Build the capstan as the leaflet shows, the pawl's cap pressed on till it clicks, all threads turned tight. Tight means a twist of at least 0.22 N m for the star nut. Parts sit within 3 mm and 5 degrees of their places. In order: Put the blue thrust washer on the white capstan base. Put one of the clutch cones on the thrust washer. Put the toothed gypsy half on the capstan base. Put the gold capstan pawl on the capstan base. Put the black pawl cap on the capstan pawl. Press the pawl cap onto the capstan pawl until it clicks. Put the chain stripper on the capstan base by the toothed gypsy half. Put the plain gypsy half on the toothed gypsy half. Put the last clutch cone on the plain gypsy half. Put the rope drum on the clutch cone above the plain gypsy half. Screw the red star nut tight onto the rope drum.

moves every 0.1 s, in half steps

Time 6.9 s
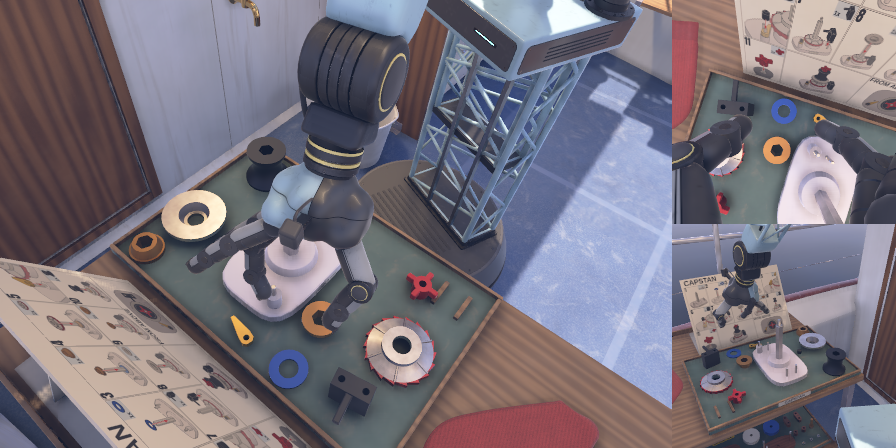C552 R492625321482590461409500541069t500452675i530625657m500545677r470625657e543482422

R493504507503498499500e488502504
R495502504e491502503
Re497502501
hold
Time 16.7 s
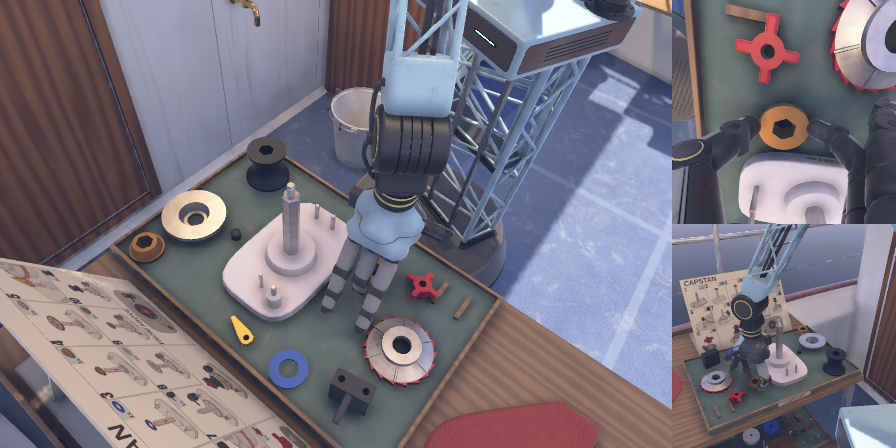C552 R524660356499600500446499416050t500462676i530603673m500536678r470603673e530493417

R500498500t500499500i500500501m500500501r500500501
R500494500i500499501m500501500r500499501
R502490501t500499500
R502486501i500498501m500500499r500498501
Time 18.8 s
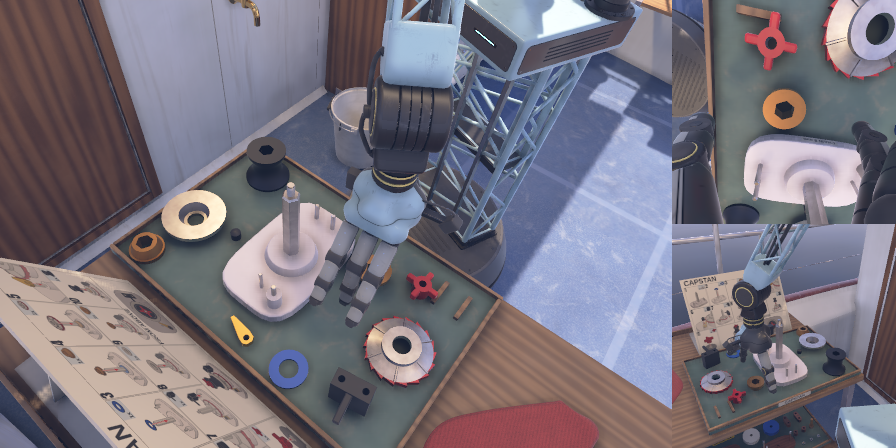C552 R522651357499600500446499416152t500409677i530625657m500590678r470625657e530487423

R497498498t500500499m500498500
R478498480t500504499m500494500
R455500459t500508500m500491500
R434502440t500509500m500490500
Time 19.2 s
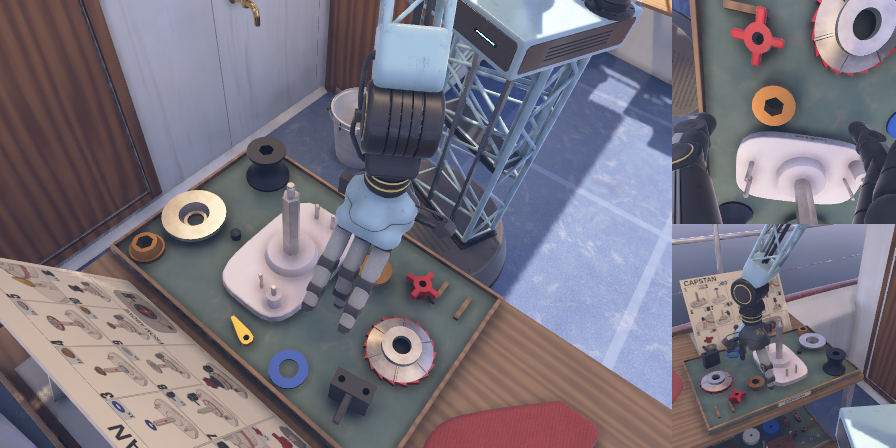C552 R518651353499600500447499416147t500413676i530625657m500583678r470625657e528490422

R422502430t500510500m500490500
R418500425498502499500t500509500m500490500e454552483
R421500428496504499500t500508500m500490500e457550485
R437500447490516500500t500507500m500490500e467532495
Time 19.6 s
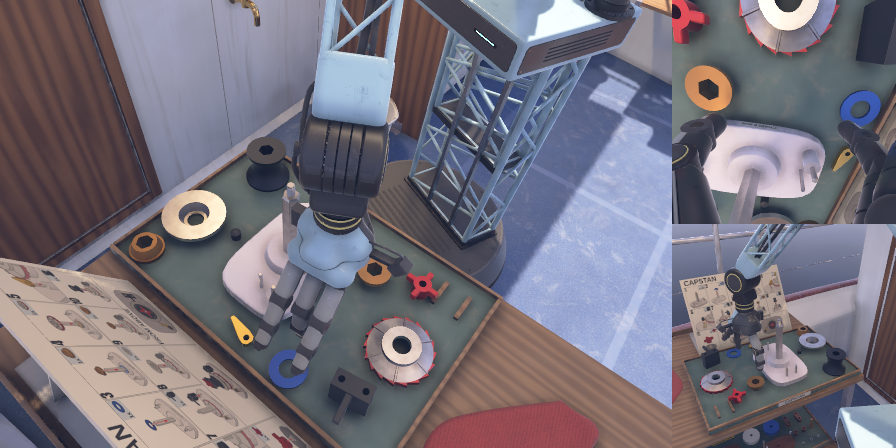C552 R502651338500600500445500416124t500424676i530625657m500571678r470625657e519500418

R459498464484528499500t500506500m500489500e482512505
R474498477481534499500t500507500m500489500
R475500483481534499500t500508499m500489500
R479500485481534499500t500508499m500489500
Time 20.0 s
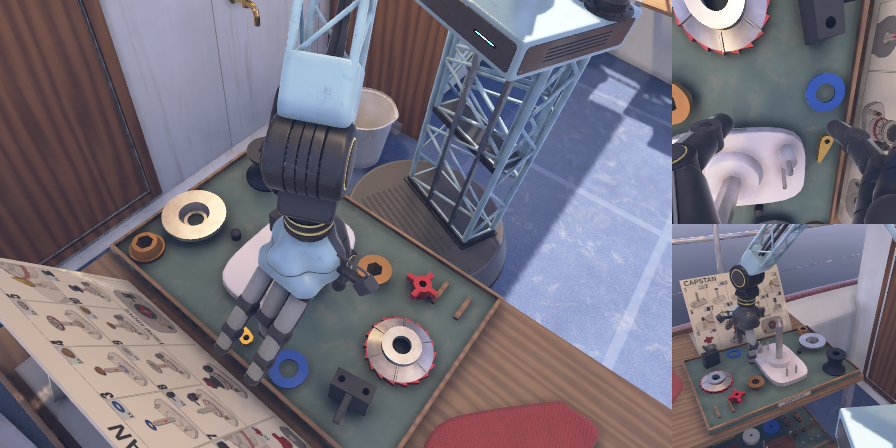C552 R495651331500599488429492430103t500432676i530625657m500558678r470625657e517501419

R480500486480534501500t500508499m500488499
R483498486482534502500t500508500m500495500
R485500487483534503500t500509500m500495499
R485502487482534505500t500510500
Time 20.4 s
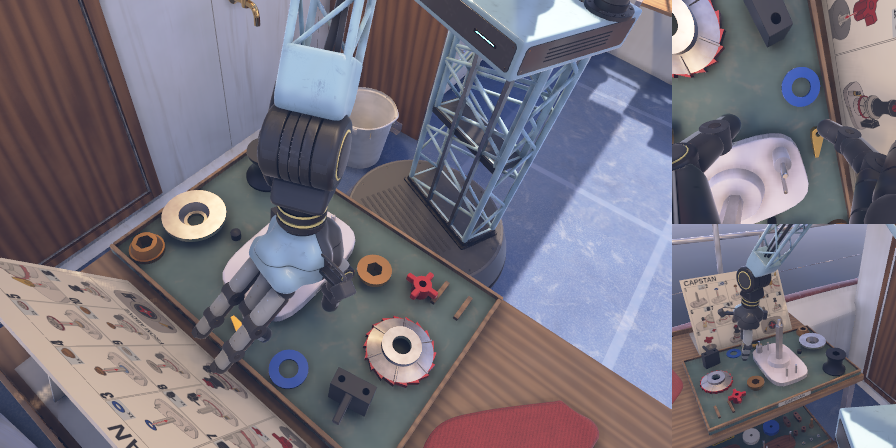C552 R491651328495597477414484451084t500441676i530625657m500548678r470625657e519499419

R485502487482534505500t500510500
R486500488484534506500t500501500m500498499
R485500487484534506500t500503500i500498501m500491498r500498501
R486502485484536509500t500501500i500499500m500500499r500499500
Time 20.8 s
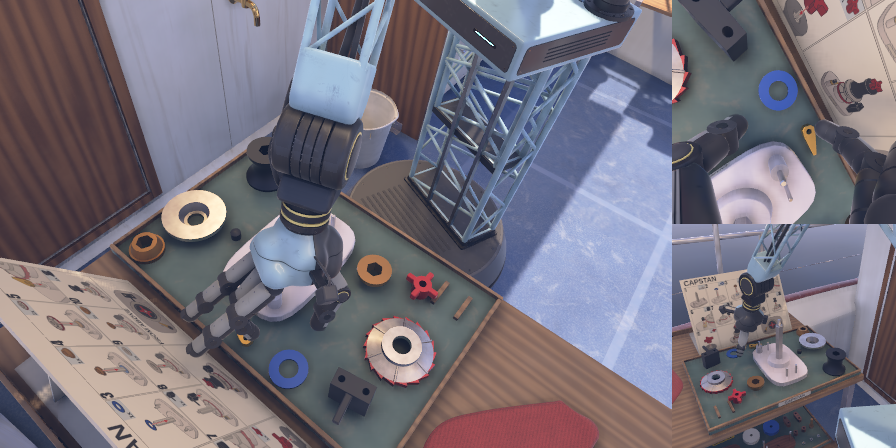C552 R487651325485593467406477476073t500447676i530624658m500544676r470624658e527497415

R484502484486536510500t500505499i500501499m500502500r500501499
R485502483486534510500t500504500i500501500m500498500r500501500
R482502483486534510500t500510499i500496504m500487498r500496504
R478502480488536511500t500502499i500499500m500502501r500499500
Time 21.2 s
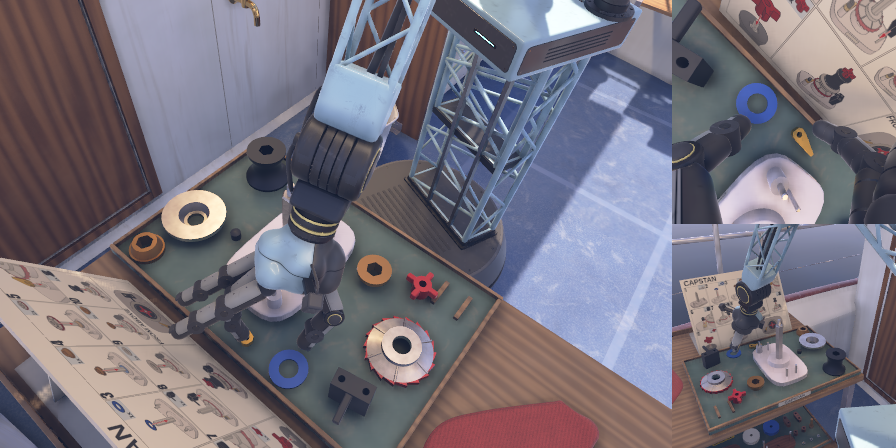C552 R483651322471588463405470503064t500452676i530624658m500540676r470624658e542498405

R478502475489534512500i500501499m500506501r500501499
R488502482494520508500
R495500494497508505500i500503497r500503497
Ri500504496r500504496
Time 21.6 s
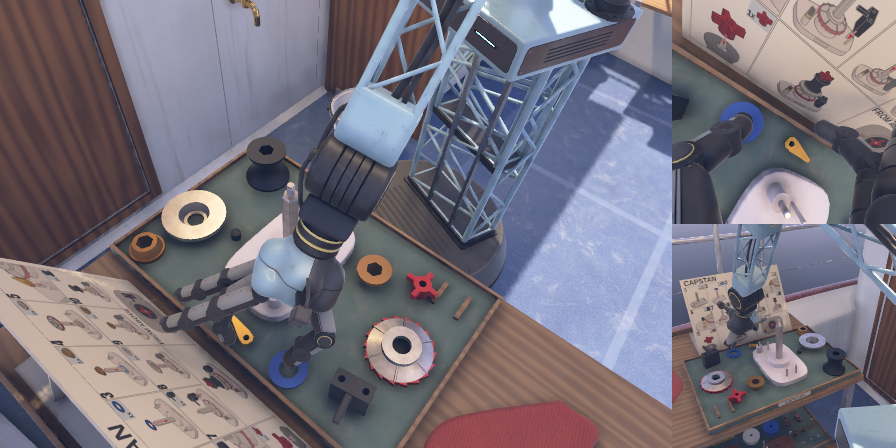C552 R480651318462585464408466519069t500453675i530622660m500545677r470622660e555503398

Rr500504496
hold
hold
R498514499
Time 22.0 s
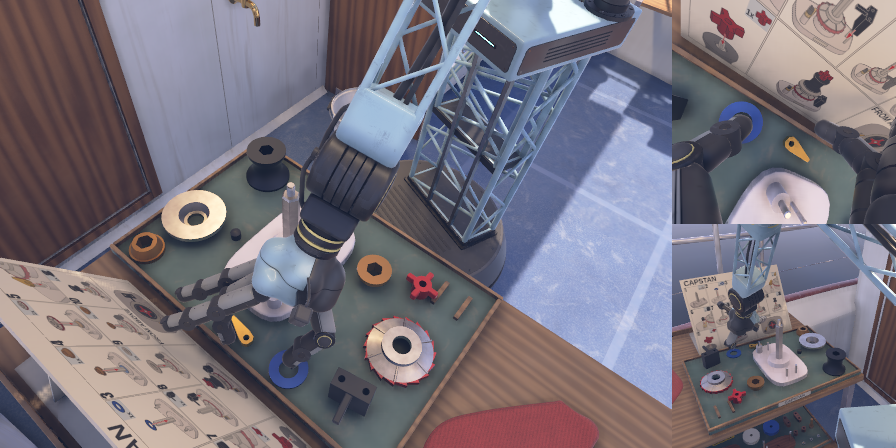C552 R480651318461585463408466519069t500452675i530621660m500545677r470621660e556503397

R496528495
R496534495
R498524499
R501516503
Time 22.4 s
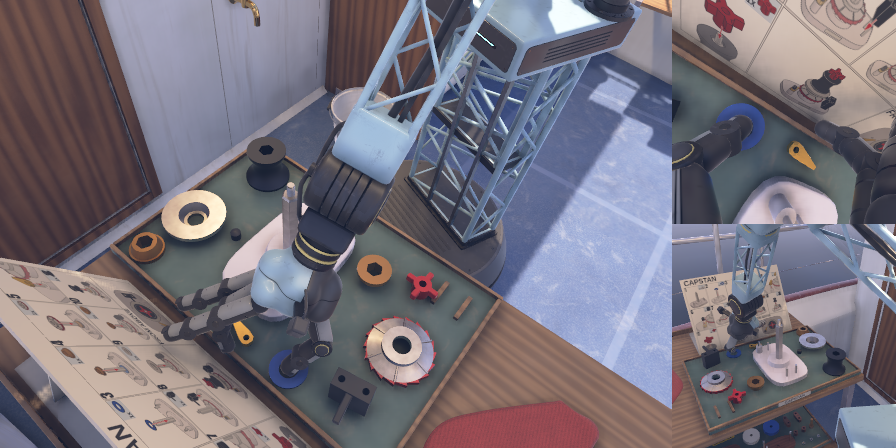C552 R480657317461585464408466519069t500452675i530621660m500545677r470621660e555507395

R502508501500500500500
R505504503
R509504508
R519502515
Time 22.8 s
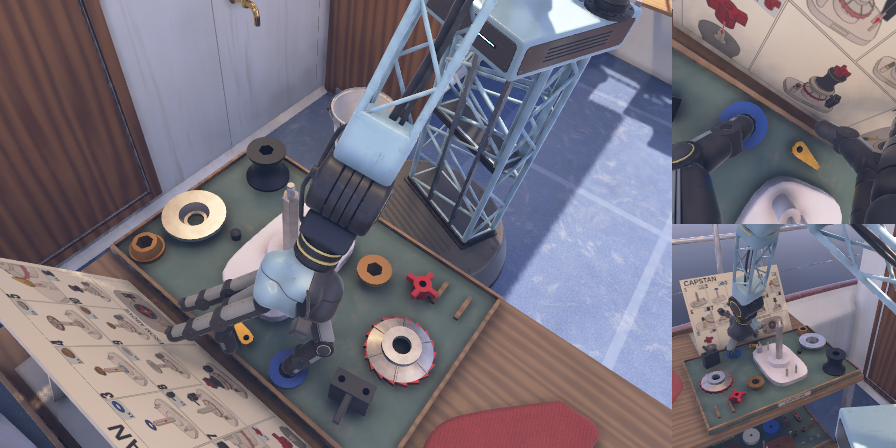C552 R481658318461585463408466519068t500454674i530621660m500545677r470621660e555507394

R530502520t500498500
R539502522t500497500
R541502521
R541502518t500496501
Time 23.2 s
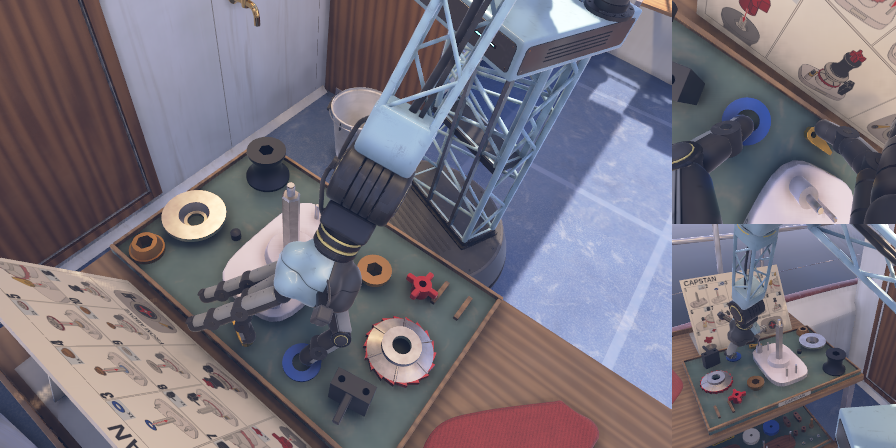C552 R487658322461585463408466520068t500454674i530621660m500545677r470621660e560505395

R536502518
R525500513t500496501
hold
R503492499t500496500
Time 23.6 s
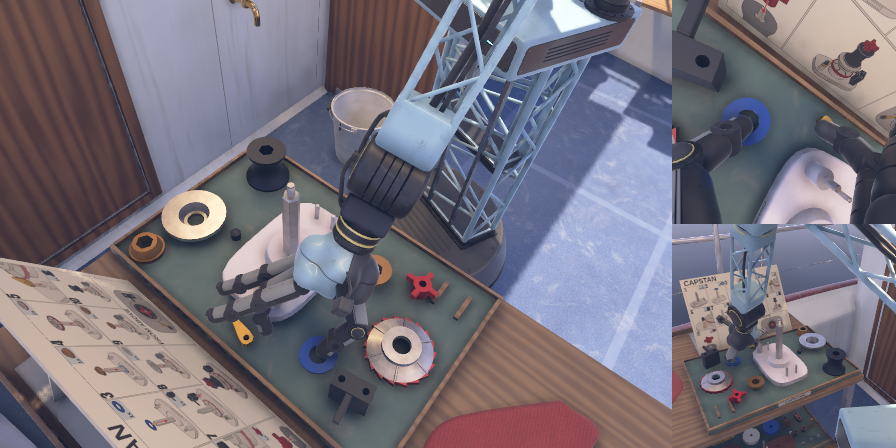C552 R492658324461585463408466520069t500453675i530621660m500545677r470621660e564503395

R500484500
R500472500t500498500
R499468502t500501500
R500476500t500502500
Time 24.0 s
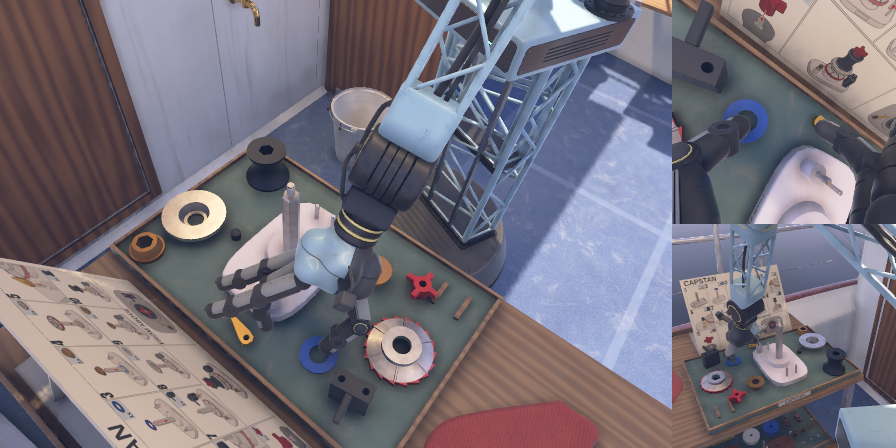C552 R492653324461585464408466519072t500450675i530621660m500545677r470621660e565500397

hold
hold
hold
R501492498504514498500t500504495i500504497m500497495r500503497
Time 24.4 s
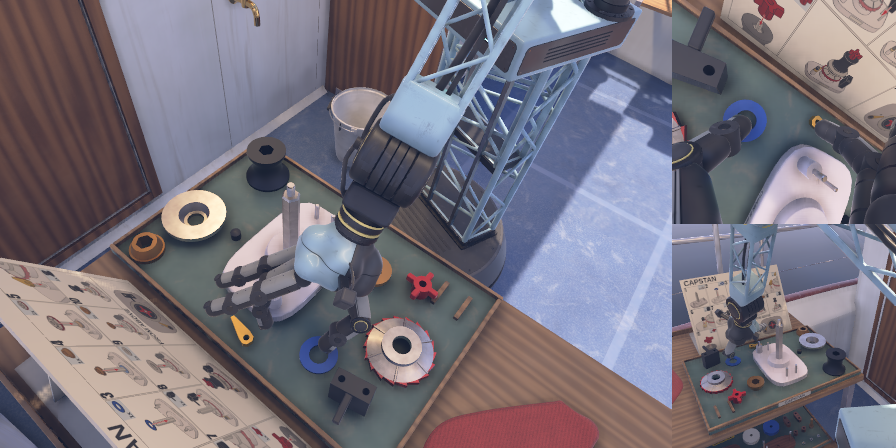C552 R492652324461585464408466519070t500452675i530621660m500545677r470621660e566499398

R505484496506530495500t500506493m500495493
R512482494507538493500t500505493m500496493
R509484494507538493500t500504494m500499498e558520479
R505486496507538490500t500504499i500498501m500494499r500503497e545522480
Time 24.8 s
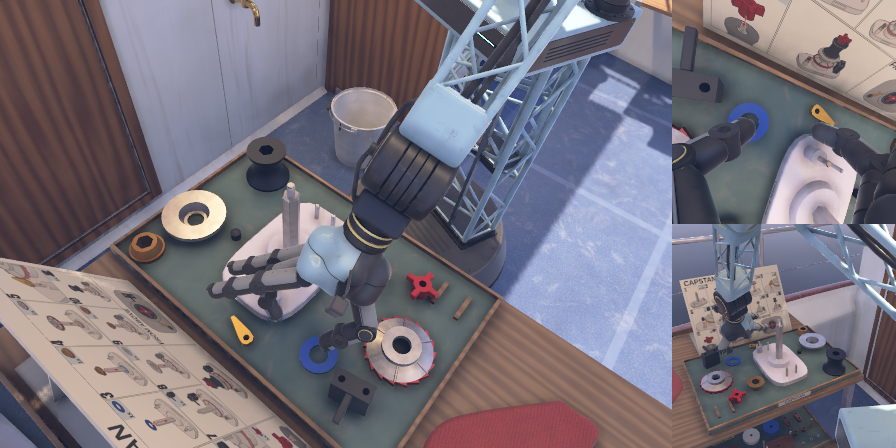C552 R494649324459588476413469539059t500458667i530624657m500540669r470620661e577502394

R505488496507538490500t500499501i500500499m500499498r500504496e540524481
R509490494506538492500t500500499i500501499m500500499e534528482
R509490494506538492500t500503500i500498502m500493498r500503497e527528482
R505490496504538491500t500499498i500501500m500501498r500505495e519526484
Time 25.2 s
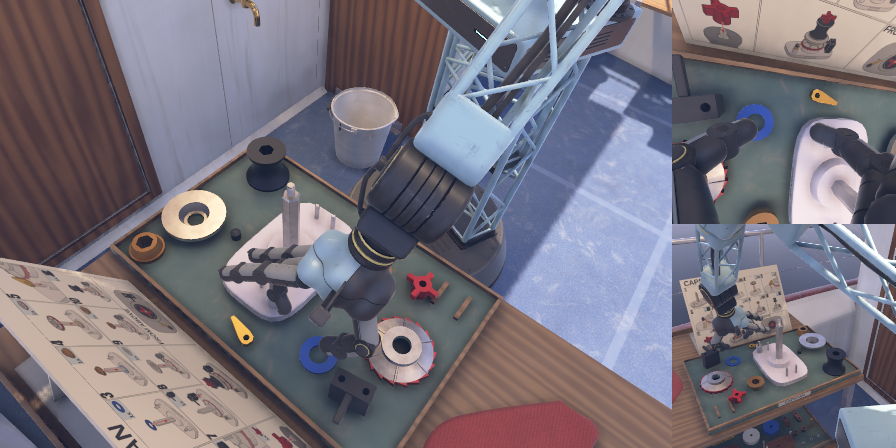C552 R495647323460591491425473560054t500460666i530624657m500537668r470619662e584507391

R506492495502536489500t500501500i500500501m500498499r500505496e511524484
R506496495502536489500t500505498i500494505m500494498r500502498
R506498495500536490500t500499498i500501499m500502499r500503497
R508502496500538490500i500502498r500505496
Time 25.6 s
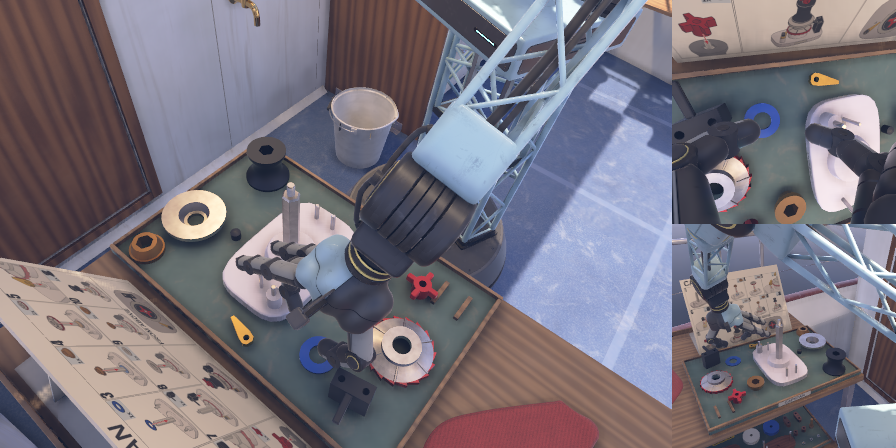C552 R497646322466594501441478578046t500463664i530621660m500533666r470618663e585512388

R507504497500538490500m500506500r500508493
R504506498500538490500
R501510498498536489500r500504497
R501508498496536488500
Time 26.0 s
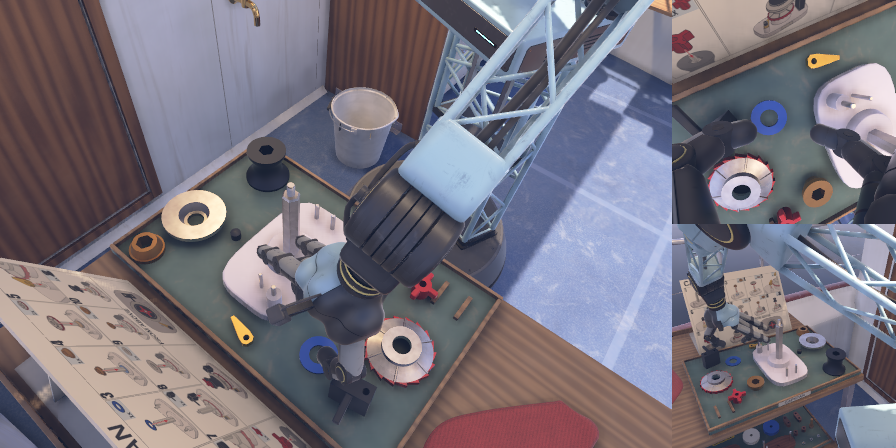C552 R498647321474596508463482591055t500459663i530624657m500538666r470625657e583517385

R503508499495536489500
R504508498495538489500
R503510499496538492500
R498510499494536491500
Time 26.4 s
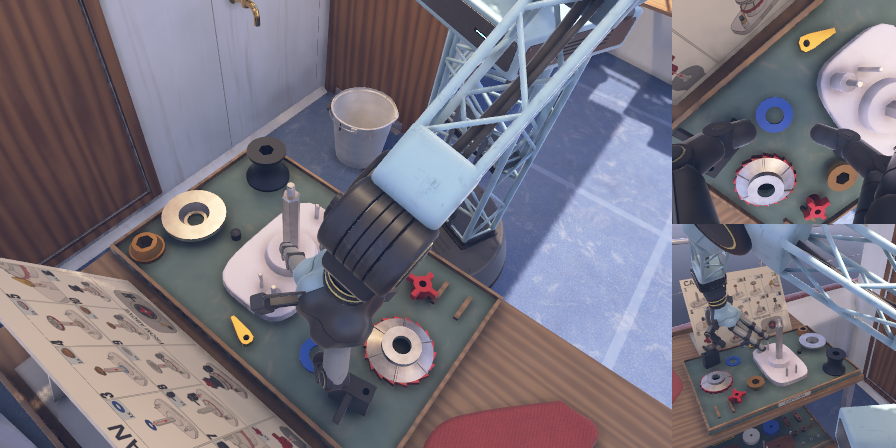C552 R499649321484598511488487598056t500459664i530625657m500538666r470625657e580520383

R501510498494536491500
R502508501493538493500
R502510501493538493500
R502510501493536493500
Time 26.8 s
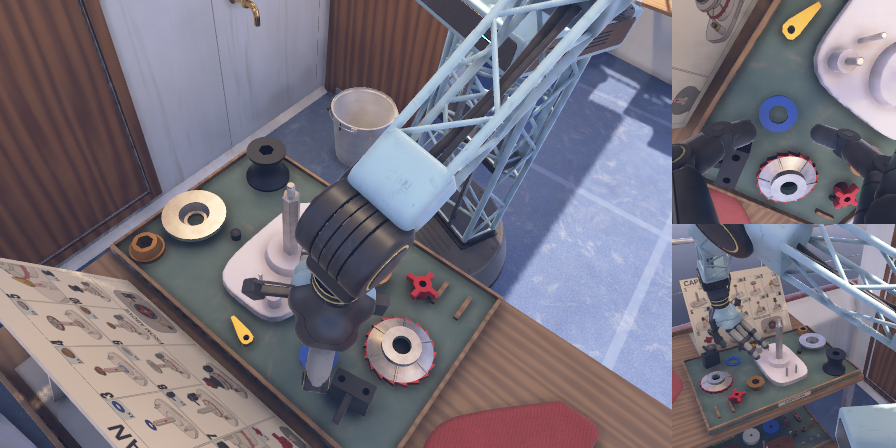C552 R500651321492599509514492599056t500459664i530625657m500538666r470625657e577522383

R500510500490536493500
R503512499490536493500
R504512501491538496500
R504516501491538496500
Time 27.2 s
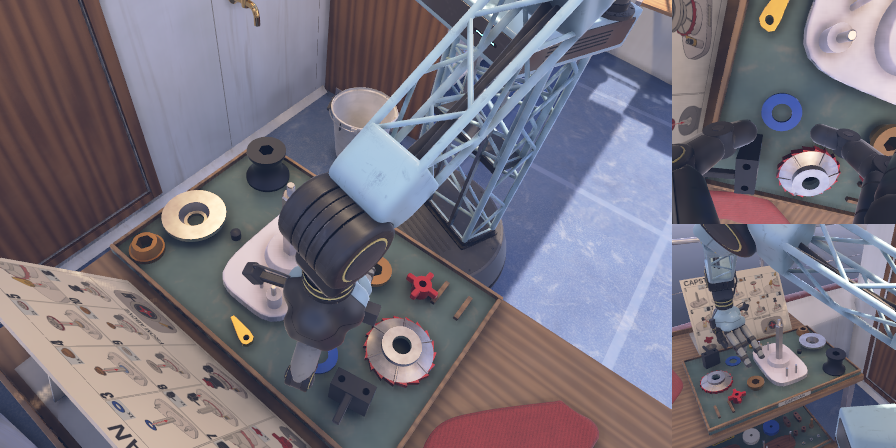C552 R500654321498600504539497592056t500459664i530625657m500538666r470625657e574522383

R504516501491534496500
R502510501494522498500
hold
hold
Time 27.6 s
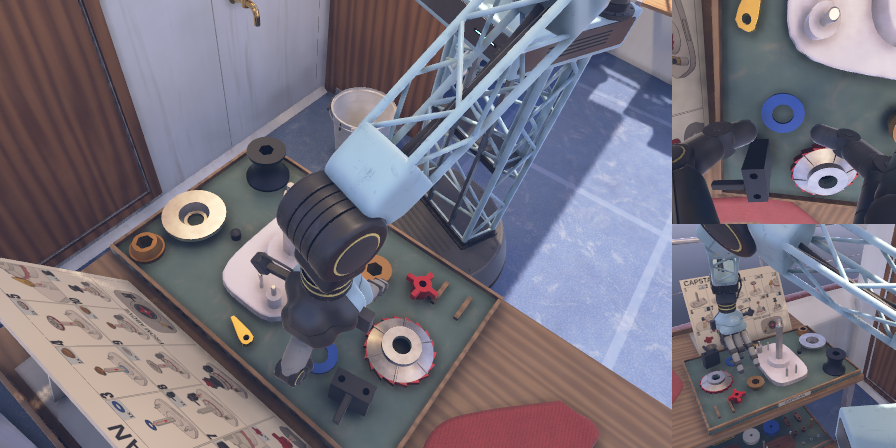C552 R501656321500600500554500584056t500459664i530625657m500538666r470625657e574522383

hold
R496502502
R494508501
R496520502
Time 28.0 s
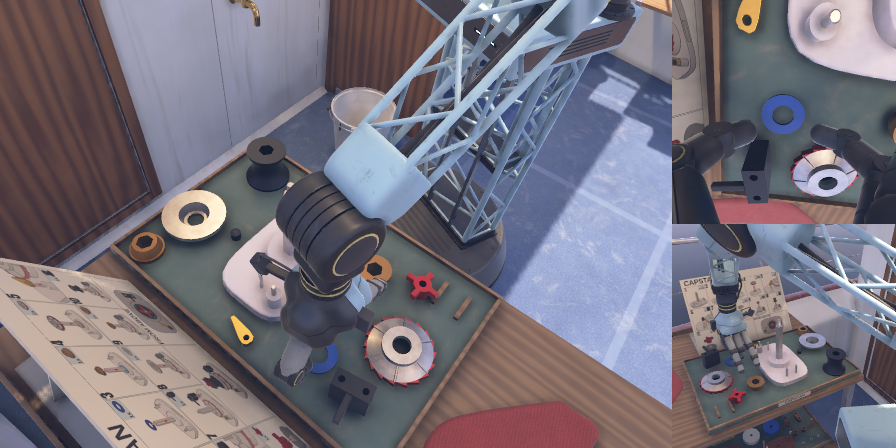C552 R500657321500600500554500584056t500459664i530625657m500538666r470625657e574523382

R499530502
R501534503
R500530500
R500522500
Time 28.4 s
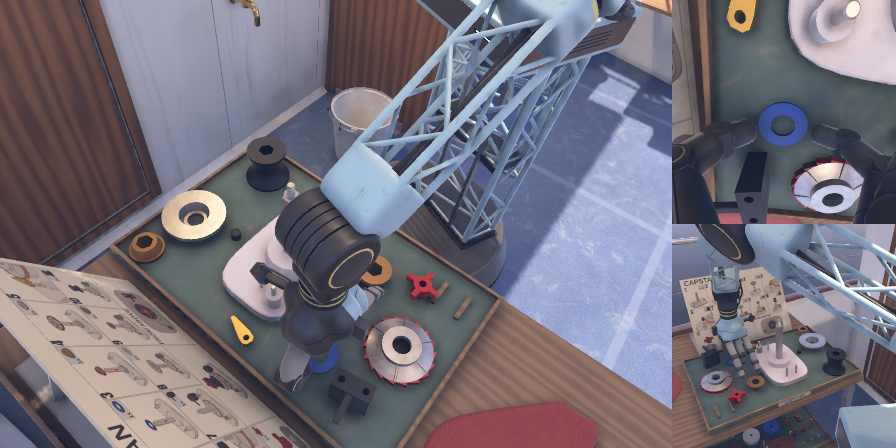C552 R500663321500600500554500584056t500459664i530625657m500538666r470625657e573526381

R500516500
R499514502
R501512503
Rt500499501
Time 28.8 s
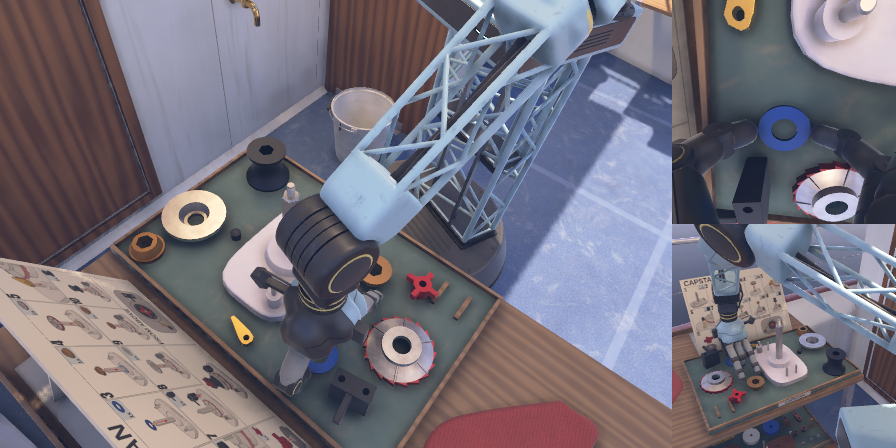C552 R500665321499600499553501584055t500460663i530625657m500538666r470625657e572527381

R501510503501500498500
hold
Rt500499502
Rt500501499m500498498
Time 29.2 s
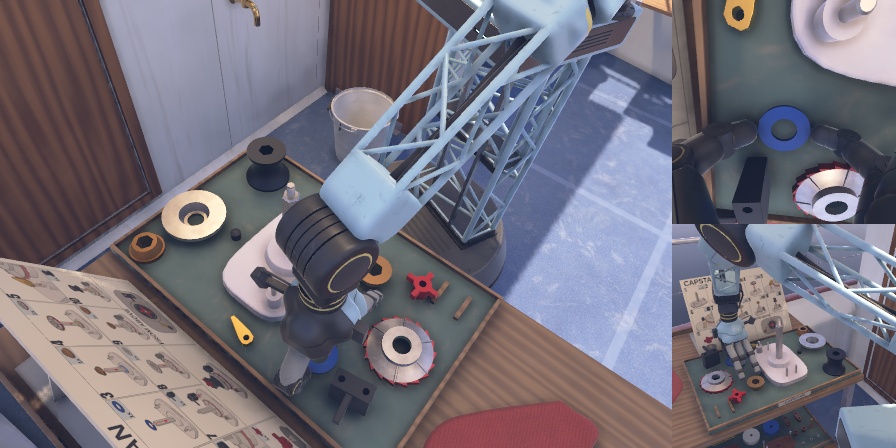C552 R500665321500600499553501584055t500460663i530625657m500538665r470625657e572527381

R501512503t500505496m500495495
Rt500505495m500495495
Rm500496497
Rt500501500m500496499
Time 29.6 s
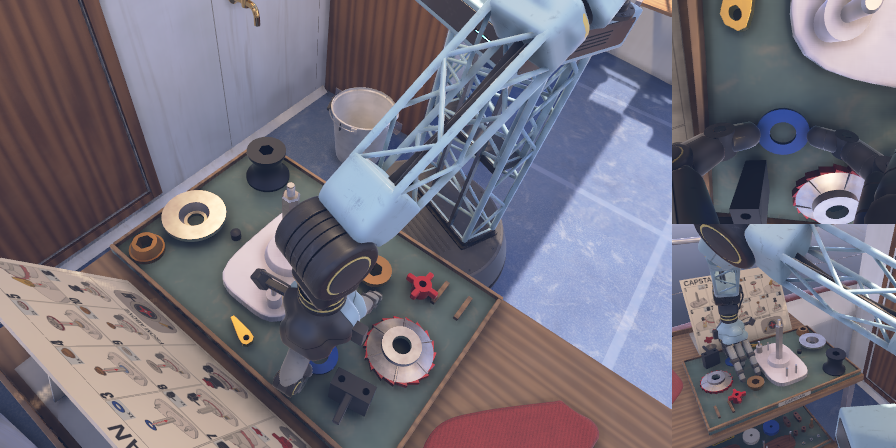C552 R500666321500600500554500584047t500463658i530625657m500534661r470625657e572528380

Rt500498504i500499501m500498500r500499501
R499502502t500501504i500493506m500496499r500493506
hold
Rt500503500i500492506m500495498r500492506
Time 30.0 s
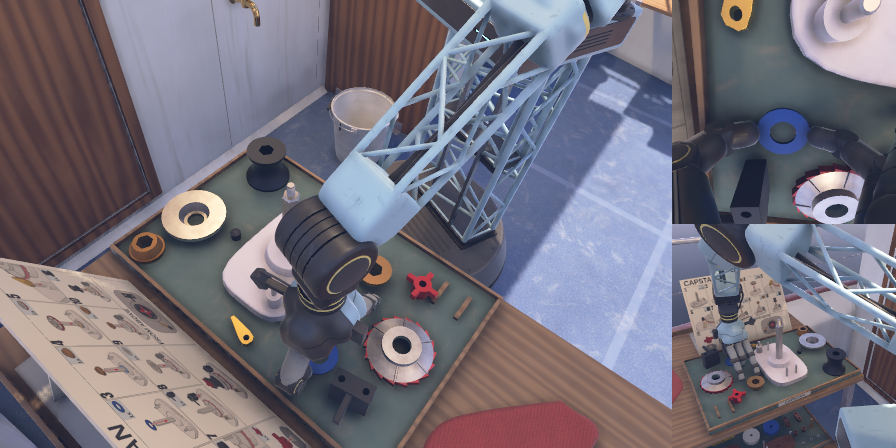C552 R500666321500600499553501585048t500463661i530619662m500534661r470619662e572528380

Ri500492506r500492506
Ri500492506r500492506
Ri500492505r500492505
Ri500492505r500492505
